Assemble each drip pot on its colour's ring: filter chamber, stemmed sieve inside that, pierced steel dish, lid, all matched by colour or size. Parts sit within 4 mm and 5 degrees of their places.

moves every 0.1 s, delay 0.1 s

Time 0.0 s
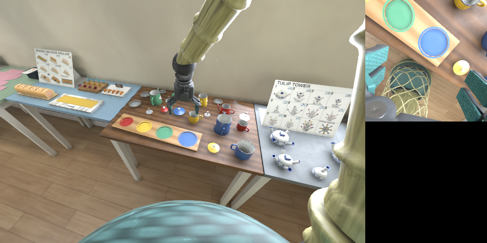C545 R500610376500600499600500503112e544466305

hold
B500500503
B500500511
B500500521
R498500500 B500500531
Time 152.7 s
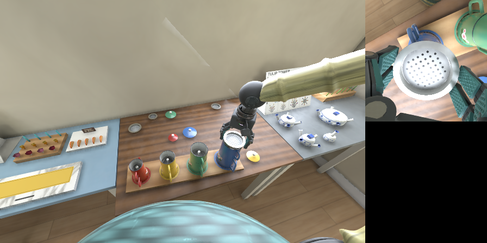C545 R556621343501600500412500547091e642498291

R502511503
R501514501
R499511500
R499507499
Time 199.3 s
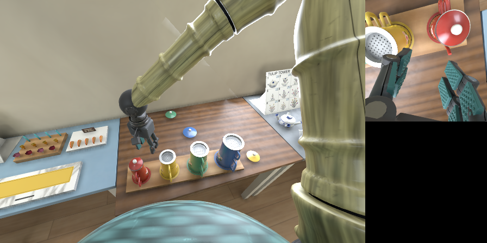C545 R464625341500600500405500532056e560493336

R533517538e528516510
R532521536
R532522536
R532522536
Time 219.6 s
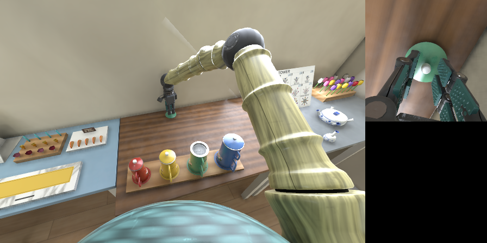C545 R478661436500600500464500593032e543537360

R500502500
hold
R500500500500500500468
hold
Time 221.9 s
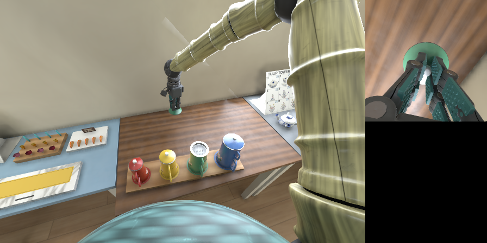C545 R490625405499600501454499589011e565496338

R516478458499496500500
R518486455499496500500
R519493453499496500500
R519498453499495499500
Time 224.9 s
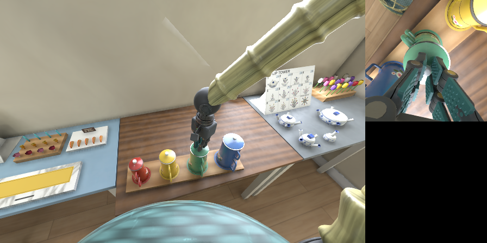C545 R518623336500600500434500575011e588472306

R499500500500499500517
hold
hold
hold
hold
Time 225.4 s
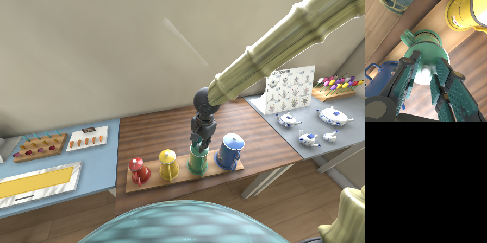C545 R518623336500600500434500575028e588472307

hold
R500498500
R500495500
R500488501
R499481503500500500532
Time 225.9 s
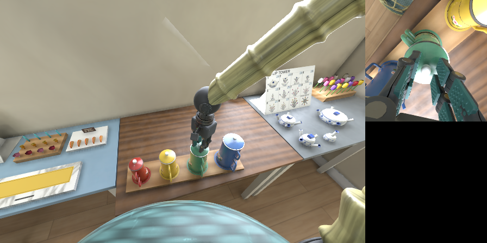C545 R518621336500600500434500575028e590472305

R498474509
R496470516
R495472524
R494477529e507505504
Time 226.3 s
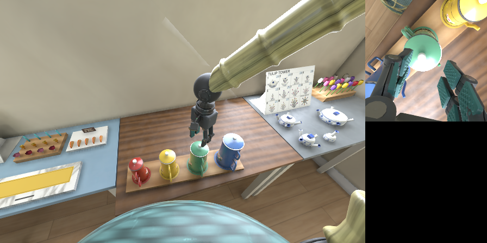C545 R517609342499600500434499575060e597472301

R494485527e502506508
R495492522e498505508
R496497513e497503506
R498499506e498501503
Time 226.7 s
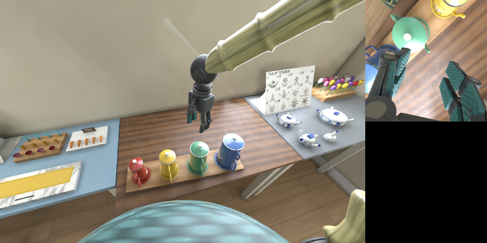C545 R515604353500600500434500575060e597474304

Re498500501
hold
hold
hold
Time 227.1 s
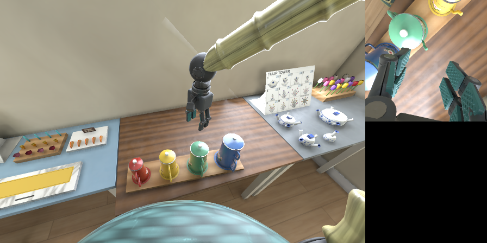C545 R514604354500600500434500575060e597474304

hold
hold
hold
hold
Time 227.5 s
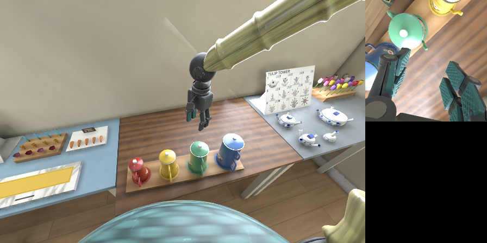C545 R514604354500600500434500575060e597474304

hold
hold
hold
hold
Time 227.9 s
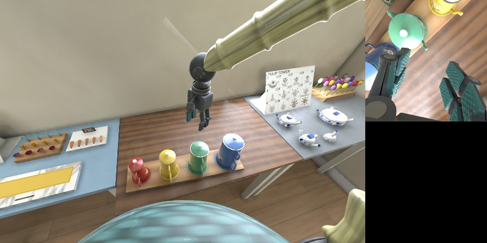C545 R514604353500600500434500575060e597474304

done
